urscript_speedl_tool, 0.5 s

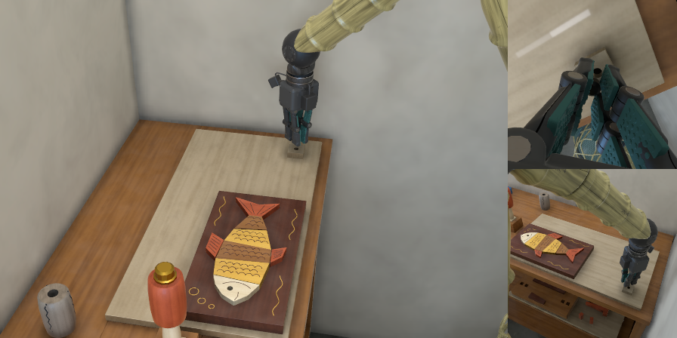R 109 826 1298, 0 100 0, 82 0 57, 10. Base. Camera 906, 0 58 81, 100 0 0

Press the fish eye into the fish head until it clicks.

speedl(in_tool([-0.129, -0.162, -0.039, 0.00, 0.00, 0.00]), a=5)
rq_move(255)
set_base([0.000, 0.000, 0.000])
